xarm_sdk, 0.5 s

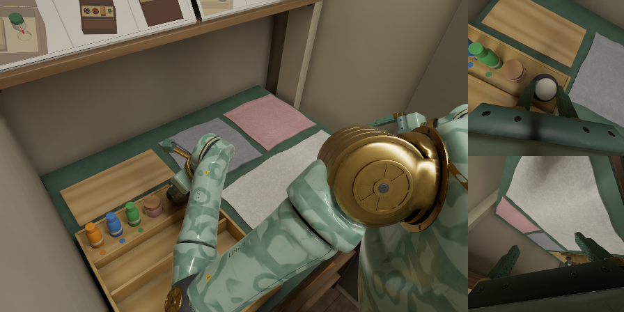R 432 63 971, 34 63 -70, -83 -15 -54, 110. L 299 560 879, 25 48 -84, 88 -47 0, 39. Base. Camera -212 377 1495, 72 6 -69, 12 -99 4
right.set_servo_cartesian([432.2, 63.3, 970.6, -142.3, 28.1, -59.6])
right.set_gripper_position(850)
left.set_servo_cartesian([299.0, 559.8, 879.2, 180.0, -32.9, 62.2])
left.set_gripper_position(305)
base.move(0.0, 0.0, 0.0)

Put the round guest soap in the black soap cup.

left.set_servo_cartesian([302.5, 566.4, 871.5, 179.7, -25.5, 62.3])
left.set_gripper_position(236)
